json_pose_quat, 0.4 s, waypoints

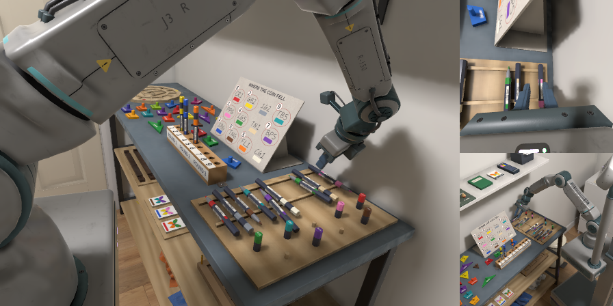R 662 241 77, 10 52 -85, 93 25 27, 24. Base. Camera 202 -280 391, 33 84 -43, 94 -33 7
{"arm": {"position": [0.662, 0.241, 0.077], "rotation": [0.112, -0.558, -0.783, -0.250], "gripper": 0.024}, "base": [0.000, 0.000, 0.000]}

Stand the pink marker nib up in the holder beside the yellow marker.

{"arm": {"position": [0.679, 0.235, 0.055], "rotation": [0.107, -0.579, -0.763, -0.266]}}
